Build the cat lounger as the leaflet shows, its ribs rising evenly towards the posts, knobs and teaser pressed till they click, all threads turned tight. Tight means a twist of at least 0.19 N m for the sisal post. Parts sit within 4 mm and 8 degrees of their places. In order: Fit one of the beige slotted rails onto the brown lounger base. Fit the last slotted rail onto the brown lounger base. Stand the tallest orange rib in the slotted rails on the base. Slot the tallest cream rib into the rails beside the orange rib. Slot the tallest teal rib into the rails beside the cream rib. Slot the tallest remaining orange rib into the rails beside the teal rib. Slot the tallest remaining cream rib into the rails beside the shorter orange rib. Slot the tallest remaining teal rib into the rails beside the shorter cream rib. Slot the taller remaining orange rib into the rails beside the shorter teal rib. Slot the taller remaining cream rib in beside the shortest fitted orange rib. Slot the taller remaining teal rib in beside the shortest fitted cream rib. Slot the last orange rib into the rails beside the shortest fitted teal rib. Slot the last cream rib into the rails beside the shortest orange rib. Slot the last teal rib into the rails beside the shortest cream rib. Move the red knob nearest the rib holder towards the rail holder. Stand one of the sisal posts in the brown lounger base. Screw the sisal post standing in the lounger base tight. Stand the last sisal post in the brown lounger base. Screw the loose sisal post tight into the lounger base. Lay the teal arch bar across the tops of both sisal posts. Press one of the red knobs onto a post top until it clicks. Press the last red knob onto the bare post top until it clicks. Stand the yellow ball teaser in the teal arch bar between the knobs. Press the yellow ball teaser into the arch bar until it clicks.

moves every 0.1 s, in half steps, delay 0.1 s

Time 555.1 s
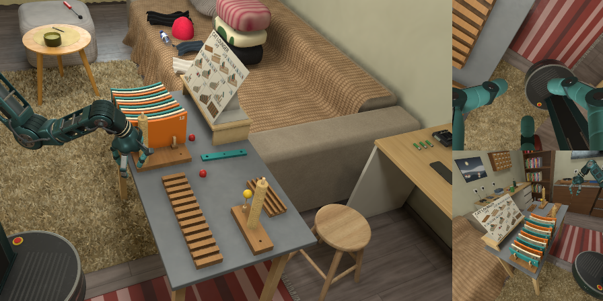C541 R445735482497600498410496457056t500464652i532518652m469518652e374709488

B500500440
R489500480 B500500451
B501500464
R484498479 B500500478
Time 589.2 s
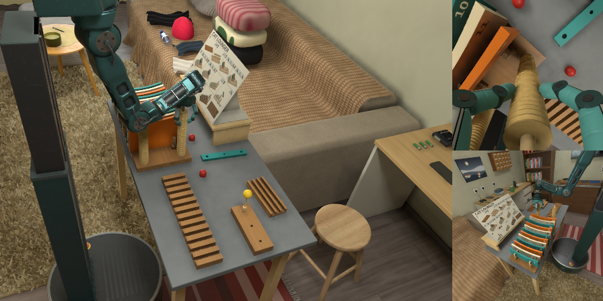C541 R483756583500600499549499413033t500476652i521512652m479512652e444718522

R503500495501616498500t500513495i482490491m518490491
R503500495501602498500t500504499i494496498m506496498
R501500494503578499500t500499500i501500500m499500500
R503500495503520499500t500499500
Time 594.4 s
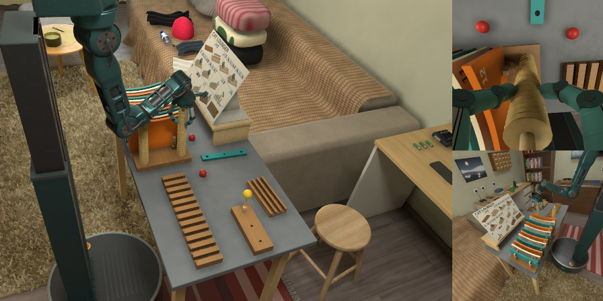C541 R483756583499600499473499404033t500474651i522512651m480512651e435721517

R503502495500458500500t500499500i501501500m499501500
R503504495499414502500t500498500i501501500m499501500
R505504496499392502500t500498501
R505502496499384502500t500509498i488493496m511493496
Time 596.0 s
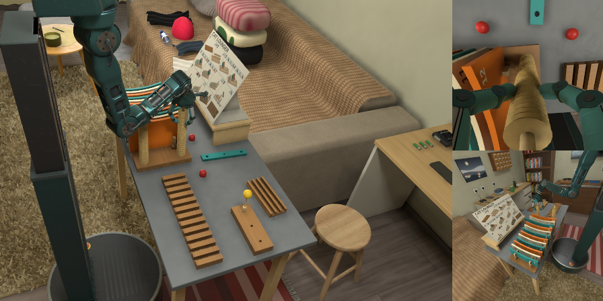C541 R483756583500600499473499404033t500474651i521512651m479512651e435721517

Rt500499500i501501500m499501500
R503504495500502500500t500498500i501501500m499501500
R503502495t500497500i502501500m498501500
Rt500499499m499501499
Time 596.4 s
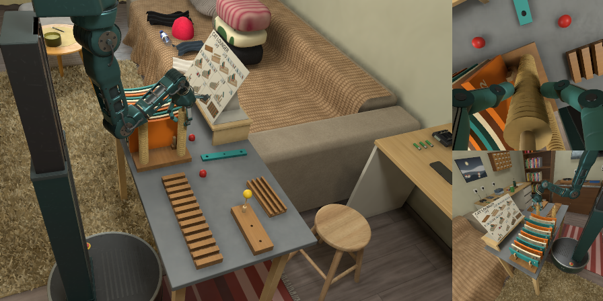C541 R483756583500600500453500412038t500472652i524514651m477513652e434721516

Rm498501500
Rt500499500i502501500m497501500
R503504495499484502500t500498501i502501501m497502501
R503504495499456502500t500497502i502501501
R506504494499424502500t500498501i502501501
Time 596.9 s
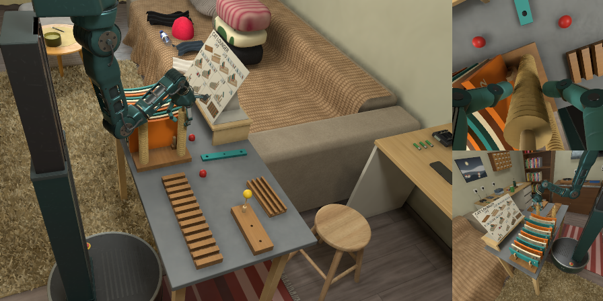C541 R483756583500600500457500410043t500470651i526515652m474515652e434721516

R506502494499400502500
R505502496501388503500t500505500i496498500m504498500
R505502496502384501500
R505502496502392501500t500505500i496497500
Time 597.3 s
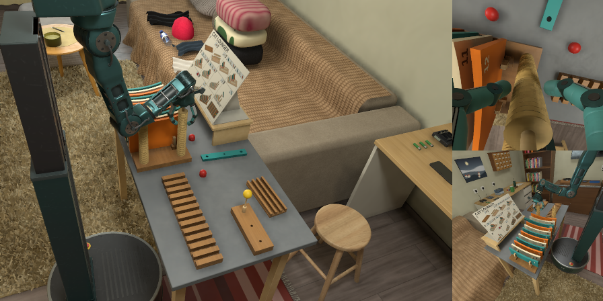C541 R483756583500600499520499402045t500469652i527515653m473515652e440720519

R504502498499408502500t500505500i496498500m504498500
R502500497499452502500t500501500i499500500m504498500
R502500497499514502500t500505498i493496497m506497498
R503502495500568500500t500514494i482490491m516491492
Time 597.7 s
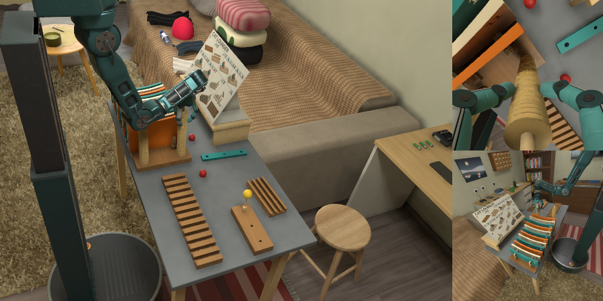C541 R483756583500600499573499431036t500474653i523513653m477513653e448717525

R503502495500600500500t500518492i477487488m521488488
R501500494500614500500t500515494i482490491m517490491
R501500494500618500500t500516493i481489490m519489490
R501500494501610498500t500508497i490494496m510494496
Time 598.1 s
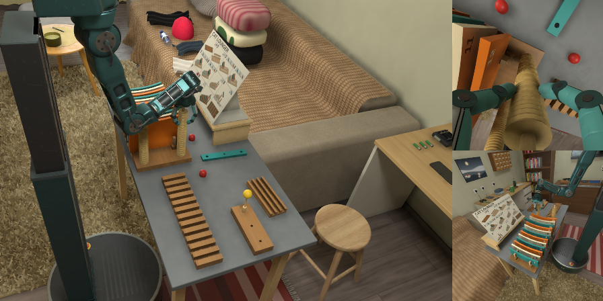C541 R483756583500600499521499402033t500475652i521512652m479512652e441720520

R501500494501594498500t500501500i499500500m500500501
R503500495501548498500t500499500i501500500m499500500
R503502495501488498500t500499500i501501500m499501500
R503502495500434500500t500498499i501501499m498501499
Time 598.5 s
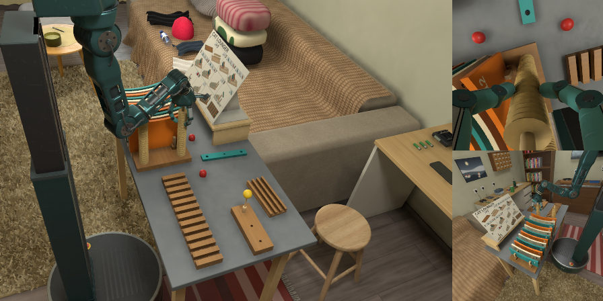C541 R483756583500600499461499408036t500473653i523513652m477513653e434721516

R503502495499402502500t500498499i502501499
R505502496499388502500t500501500i499500500m500500501
R505502496501384503500t500511497i487493496m512493496
R505502496501392503500t500520492i476486488m524486488
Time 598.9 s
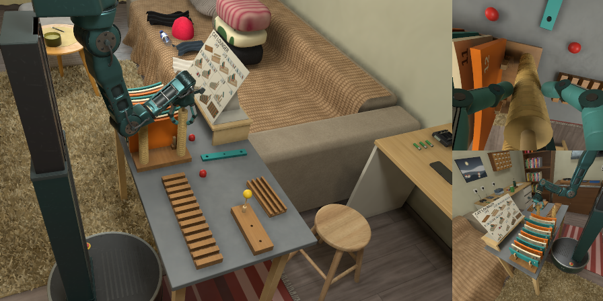C541 R483756582500600499520499402040t500471652i524514652m476514652e440720519

R504502498501408503500t500525488i469482481m530483481
Ri471483482m528484482
R502500497500514500500t500521490i475485485m525486485
R502500497500568500500t500518492i478487488m522487488
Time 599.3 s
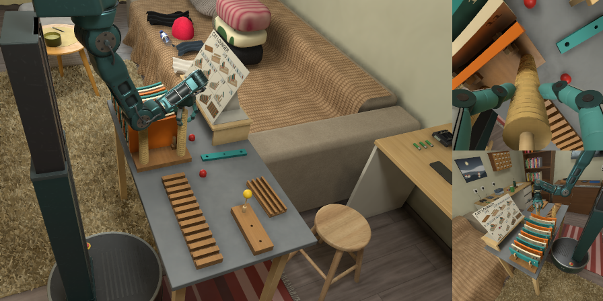C541 R483756583500600499573500431032t500475651i521512651m479512651e448717525

R502500497500600500500t500516493i481489490m518489490
R502502497500612500500t500517493i480488489m520488489
R503502495500616500500t500519491i477486487m523487487
R503500495501610498500t500510496i488493494m512493494
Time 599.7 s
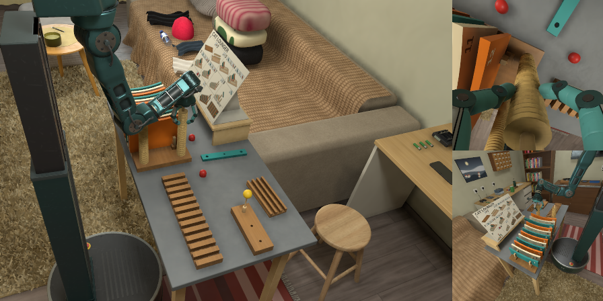C541 R483756583500600499521499402032t500475651i521512651m479512651e441719520

R502500497501594498500t500501500i500500501m500500501
R502500497501548498500t500499500i501500500m499500500
R503502495501486498500t500498500i501501500m499501500
R503504495500434500500i501500499m499501499
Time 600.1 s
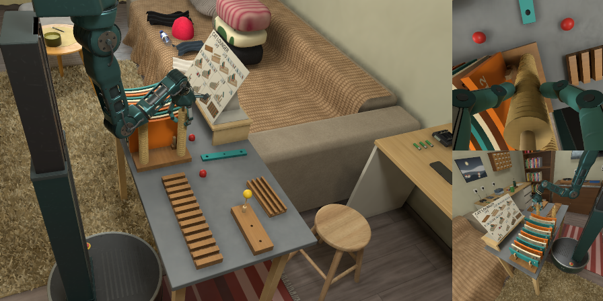C541 R483756583500600500460500408036t500473652i523513652m478513652e434721516

R506504494499402502500t500498499i501501499m498501499
R505502496499388502500t500499500i499500500m499500500
R505502496499384502500t500509498i488493496m512493496
R505502496499392502500t500519493i476486488m523486488
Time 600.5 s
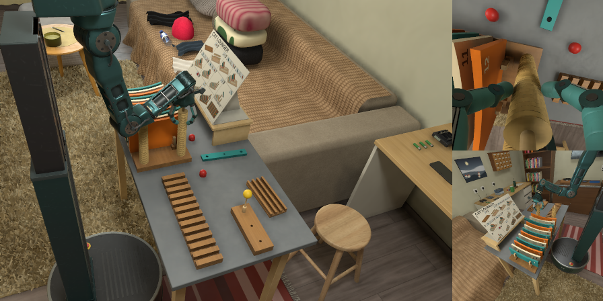C541 R483756583500600499519499402039t500471651i524514652m477514651e440720519

R504502498501406503500t500524489i470483481m529483482
R502500497501452503500i471483482
R502500497499514502500
R502500497500568500500
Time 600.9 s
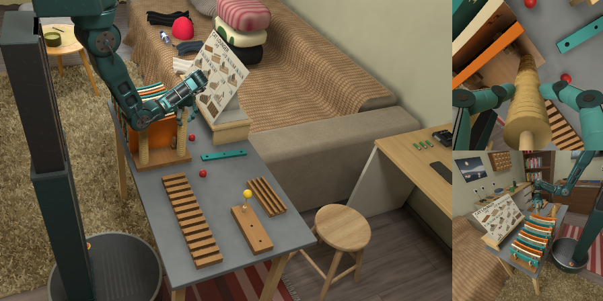C541 R483756582500600500573500431032t500475651i521512651m480512651e448717525

R502500497500598500500
R502500497500612500500
R502502497500616500500
R503500495501610498500t500512495i485491493m515491493
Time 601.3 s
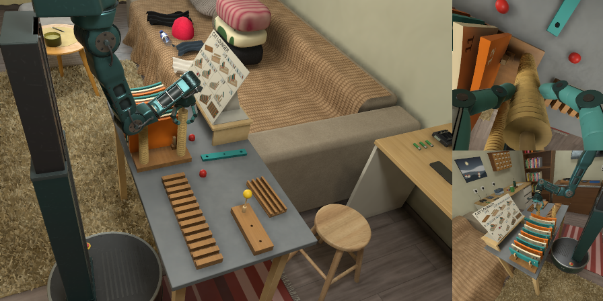C541 R483756582499600499521499402032t500475651i521512651m480512651e441720520

R503500495501594498500t500499500i499500500m501500500
Ri501500500m499500500
R505502496500486500500t500499500i501501500m499501500
R505504496498432499500t500499500i501501500m499501500
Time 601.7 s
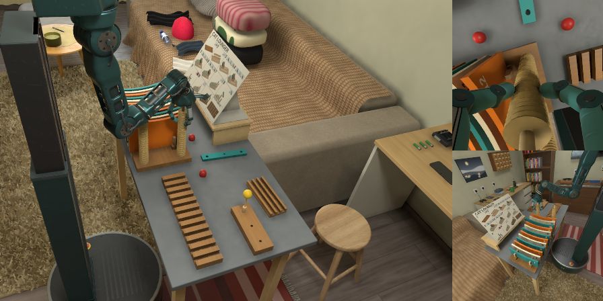C541 R483756583500600500460500408036t500473652i523513652m478513652e434721516

R505504496498402499500t500498500i501501500m498501500
R505502496499388502500t500507498i489494496m510494496
R505502496501384503500t500517493i477487489m522487489
R503502495501392503500t500524489i470482481m530483482
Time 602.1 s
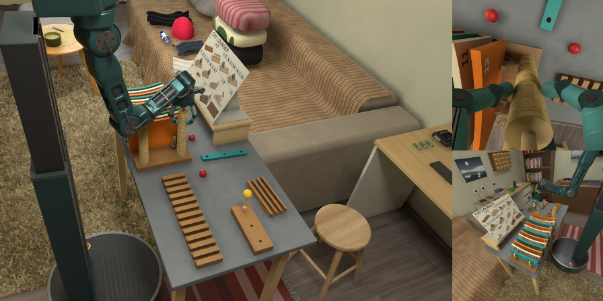C541 R483756583501600499519499402036t500473651i523513652m478513651e440720519

R502500497499406502500
R504500498499450502500m528484483
R504500498499512502500t500521490
R502500497500568500500
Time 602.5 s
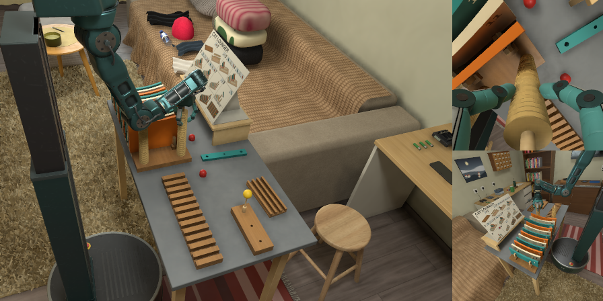C541 R483756583500600499573499431032t500475651i522513651m480512651e448717525

R502502497500600500500
R502502497500614500500
R503502495500618500500
R503502495501608498500t500511496i484491493m515492493
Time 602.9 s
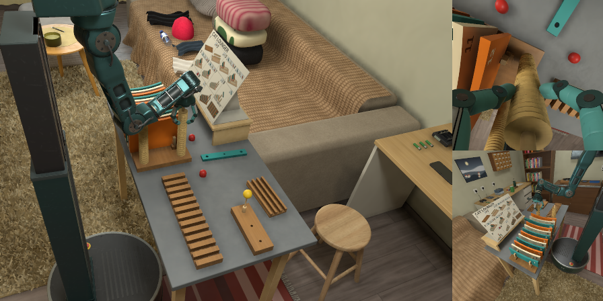C541 R483756583500600499520499402032t500475651i522513651m480512651e441720520

R503500495501592498500t500501500i499500500m501500500
Rt500499500i501500500m499500500
R505502496500488500500t500499500i501501500m499501500
R505504496500432500500t500499499i501501499m499501499
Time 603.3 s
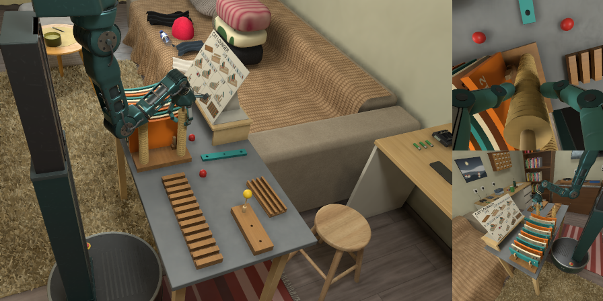C541 R483756583500600499460499408036t500473651i523514652m478512652e434721516

R504504493499400502500t500498499i501501499m498501499
R504502493499388502500t500507498i489494496m510494496
R505502496501384503500t500517494i478487490m522488490
R504502498501392503500t500524490i470483483m529483483
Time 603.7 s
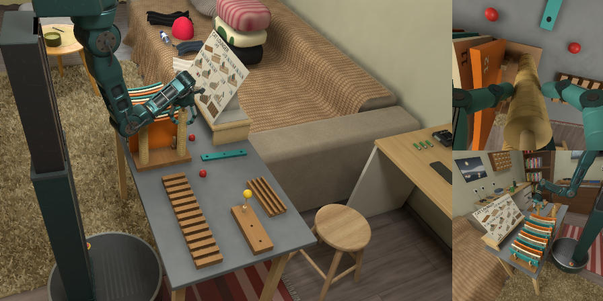C541 R483756582501600499519499402036t500473651i523513651m478513650e440720519

R504502498501408503500
hold
R504502498499514502500
R502502497498568499500
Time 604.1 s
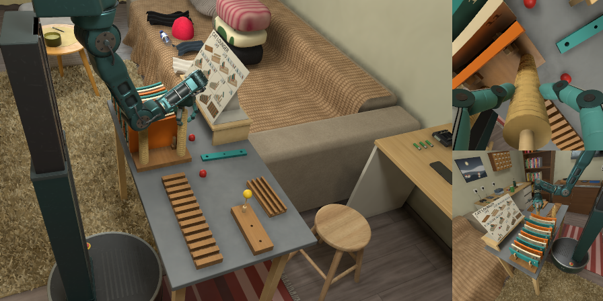C541 R483756582500600500572500431032t500475651i521512651m480511650e448717525

R502502497500600500500
R502502497500612500500
R504502498500616500500
R504502498501608498500t500512495i485491493m514492493
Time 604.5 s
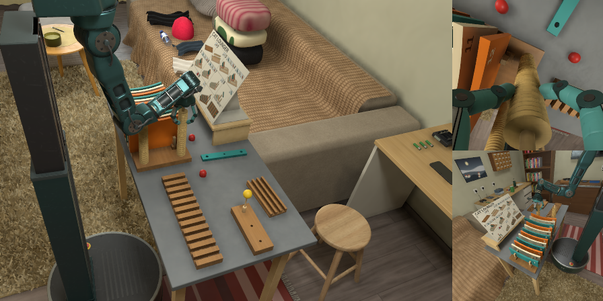C541 R483756582500600499520499402032t500474651i521512651m480511650e440720520

R505502496501594498500t500500501i499500500m501500500
R505502496501564498500t500499500i501500500m499500500
R505502496500532500500t500499500i501501500m499500500
R505504496t500499499i501501499m499500499
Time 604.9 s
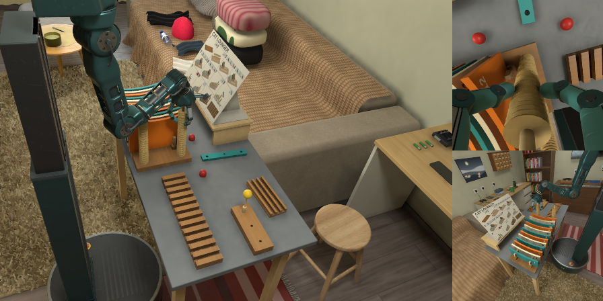C541 R483756583500600500457500410036t500473652i523513651m478512651e434721516

Rt500498499
Ri501501500
Rt500501500
R503502495500494500500t500501500
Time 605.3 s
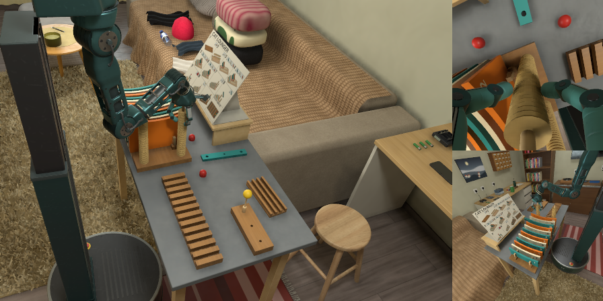C541 R483756583500600500453500412039t500471651i524514651m477513651e434721516

R503502495500470500500
R504504493499440502500
R506504494499412502500
R505502496501394503500t500499502i500500501m499501502
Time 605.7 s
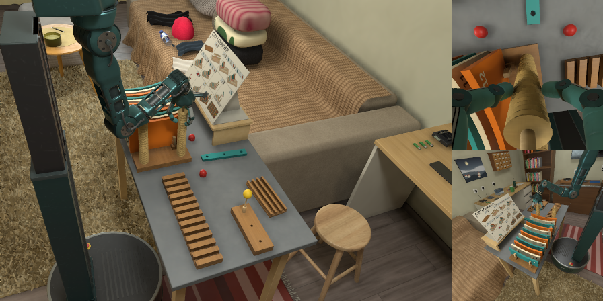C541 R483756583500600499480499402038t500472651i525514651m477513650e435721516

R505502496501384503500t500501502i498499501m500500502
R505502496499386502500t500502501m501499502
R504502498499400502500t500504500i497498500m503498500
R502502497501424503500t500501500i499500500m501500500
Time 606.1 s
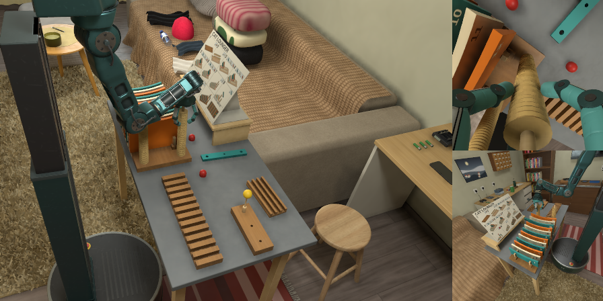C541 R483756583501600499556499417037t500473652i524514652m477513653e444719522

R502500497501482503500t500510496i488493495m512493494
R503502495500542500500t500518492i478487488m523487487
R503502495500586500500t500515493i480489489m520489489
R503500495500608500500t500514494i482490491m518489491
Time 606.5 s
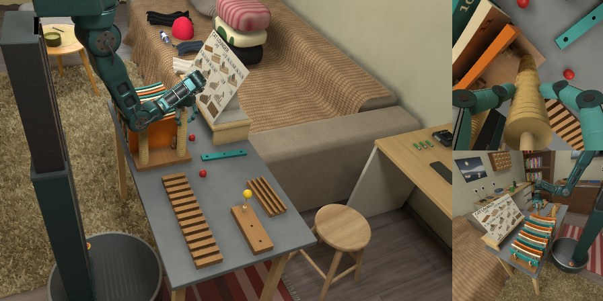C541 R483756583500600499557499418033t500475652i522513652m479512651e446718524

R503500495500616500500t500515494i481489490m519489490
R503500495500616500500t500513495i484491492m516491492
R503500495501602498500t500504499i494497498m506497498
R503500495501576498500t500499500i501500500m499500500
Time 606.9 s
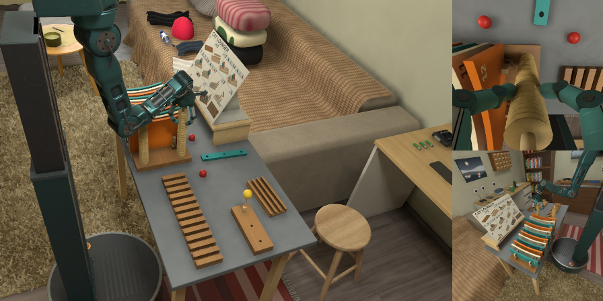C541 R483756583499600499481499402033t500475652i522513652m479512652e437720518

R503500495501518498500t500499500i501501500m499501500
R503500495500458500500t500498500i501501500m499501500
R503502495500414500500i501501500m498501500
R505504496499394502500m501499500
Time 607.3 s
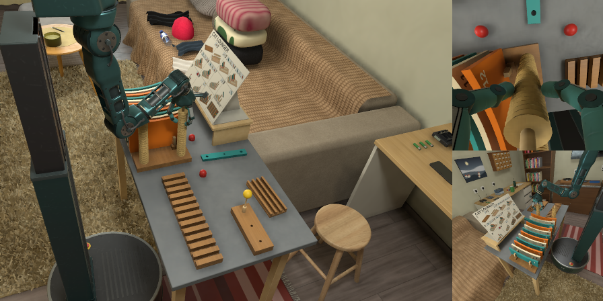C541 R483756583500600500480500402038t500472652i524514652m477513652e435721517

R505504496499386502500t500505499i494497498m506497498
R505502496499386502500t500515495i482489492m518490492
R505502496501398503500t500523490i472484484m527484484
R505500496501424503500t500524488i470483481m529483481
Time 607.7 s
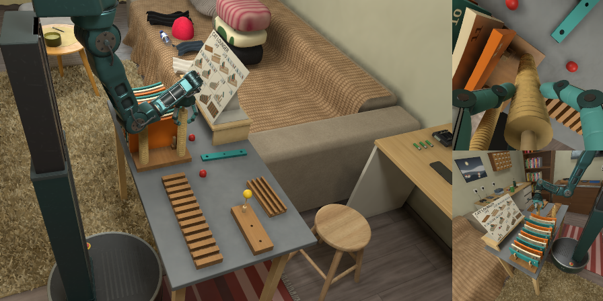C541 R483756583501600499556499417033t500475652i522513651m480512651e444719522

R504500498500482500500t500522489i472484483m527484483
R504500498500542500500t500521489i473485484m526485484
R502500497500586500500t500520490i474485485
R503500495500608500500m525486485
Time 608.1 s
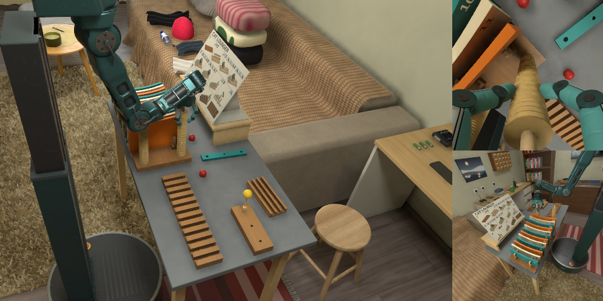C541 R483756582500600500557500418032t500475651i522513651m480512651e446718523

R505500496500616500500
R505500496500616500500t500515493i480488489m519489489
R503500495501602498500t500505498i493496497m507496497
R505500496501576498500t500499500i501500500m499500500
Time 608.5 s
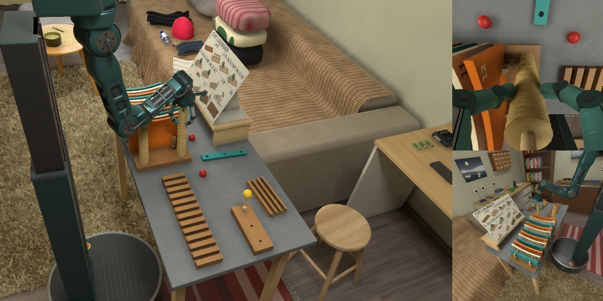C541 R483756583499600499480499402032t500475651i522513651m480512651e437720518

R505500496501516498500t500499500
R503502495500458500500t500499500i501501500m499501500
R504504493499414502500t500498500i501501500m499501500
R506504494499394502500t500503499i496498499m504498499
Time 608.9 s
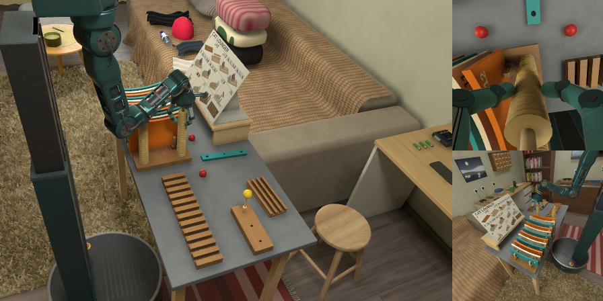C541 R483756583500600500479500402037t500473652i524514652m478513652e435721516

R505502496499384502500t500513495i484490493m516491493
R502502497501386503500t500522490i473485485m527485484
R502502497501398503500t500524489i471483482m530483481
R503500495501424503500t500522489
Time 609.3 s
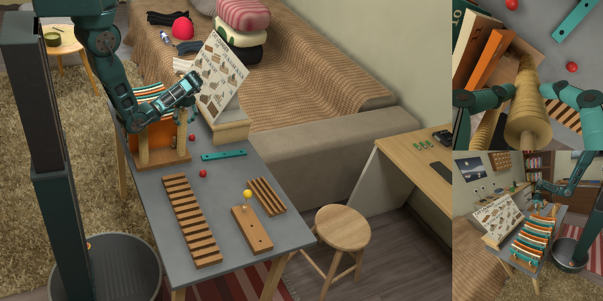C541 R483756583500600500556500417032t500475651i522512651m479512651e444719522

R502500497499482502500
R502500497499542502500
R503500495500586500500
R503500495500608500500
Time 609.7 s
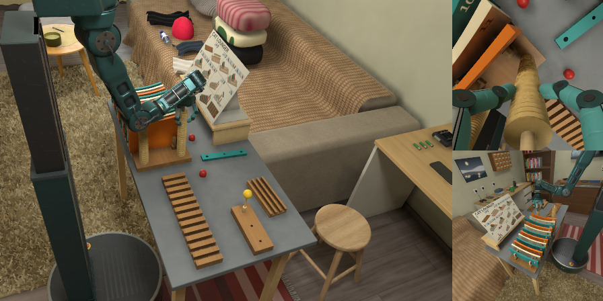C541 R483756583500600499557499418032t500476651i521512651m479512651e446718524

R503502495500616500500
R503502495500614500500t500517493i478488488m523487487
R503500495501600498500t500506498i492496497m508495497
R503500495501576498500t500499500i501500500m499500500
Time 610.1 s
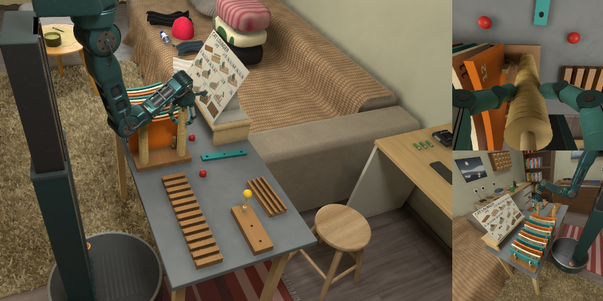C541 R483756583499600499481499402032t500475651i522513651m479512651e437720518

R503502495501518498500t500499500
R503502495500458500500t500499500i501501500m499501500
R504502493499414502500t500498500i501501500m499501500
R506502494499394502500t500502500i496498499m504498499
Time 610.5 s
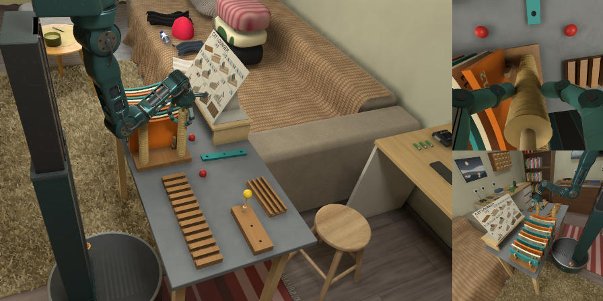C541 R483756583500600500480500402037t500473652i524514652m477513652e435721516

R505504496499386502500t500512496i484491493m516491493
R504502498499386502500t500522491i474485486m527485485
R502502497501398503500t500524489i472484483m529483482
R504502498501424503500i472484483m528484482
